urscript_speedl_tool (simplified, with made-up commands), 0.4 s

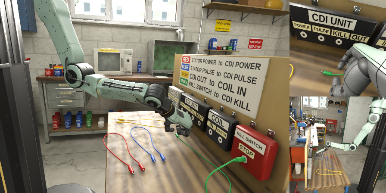R 165 351 687, -1 91 41, 100 0 2, 13, tips 22 33 129, 24 79 131, 8 53 89, -13 48 80. Base. Camera 395, 1 26 97, 100 -4 0

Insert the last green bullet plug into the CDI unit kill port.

speedl(in_tool([0.011, 0.009, 0.023, -0.01, 0.01, 0.03]), a=5)
rq_move(224)
set_thumb([0.000, 0.000, 0.000])
set_index([0.000, 0.000, 0.000])
set_middle([0.000, 0.000, 0.000])
set_ring([0.000, 0.000, 0.000])
set_base([0.000, 0.000, 0.000])
